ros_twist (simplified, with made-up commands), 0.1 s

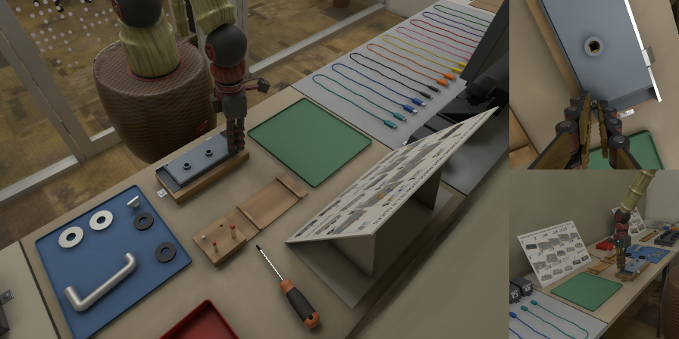R 432 -91 887, 0 0 -100, -84 54 0, 7. Base. Camera 826 -517 1479, -39 50 -77, 80 60 -1

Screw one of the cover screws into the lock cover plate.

twist: {linear: {x: 0.009, y: -0.015, z: 0.000}, angular: {x: 0.00, y: -0.04, z: -1.98}}
gripper: {position: 0.000}
cmd_vel: {linear: {x: 0.000, y: 0.000}, angular: {z: 0.00}}
